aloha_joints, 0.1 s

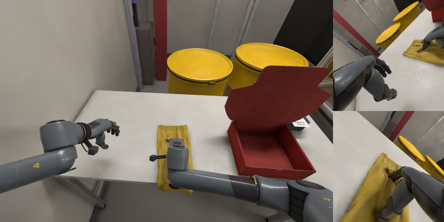R joints 37 31 -80 105 3 -78 90, 473 18 19, 1 0 -100, 100 1 1, 96, tips 18 -8 122, 29 106 123, 6 108 125, -18 107 121. L joints -26 87 -8 141 26 -40 57, 434 274 163, 9 -3 -100, -97 23 -9, 46, tips 17 -15 123, 26 -78 125, 6 -78 125, -15 -78 121. Torso joints 713. Base. Head 7 46. Camera 129 10 669, 69 8 -72, 12 -99 0
[-0.456, 1.522, -0.145, 2.468, 0.459, -0.695, 0.988, 0.48, 0.017, -0.015, 0.123, 0.026, -0.078, 0.125, 0.006, -0.078, 0.125, -0.015, -0.078, 0.121, 0.641, 0.538, -1.392, 1.835, 0.048, -1.357, 1.569, 1.00, 0.018, -0.008, 0.122, 0.029, 0.106, 0.123, 0.006, 0.108, 0.125, -0.018, 0.107, 0.121, 0.713, 0.000, 0.000, 0.000, 0.119, 0.800]

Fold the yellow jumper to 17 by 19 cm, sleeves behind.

[-0.452, 1.523, -0.147, 2.467, 0.460, -0.696, 0.988, 0.48, 0.017, -0.016, 0.123, 0.026, -0.078, 0.125, 0.006, -0.077, 0.125, -0.015, -0.078, 0.121, 0.627, 0.534, -1.393, 1.834, 0.042, -1.374, 1.588, 1.00, 0.018, -0.008, 0.122, 0.029, 0.106, 0.124, 0.006, 0.103, 0.126, -0.018, 0.106, 0.121, 0.713, 0.000, 0.000, 0.000, 0.119, 0.800]
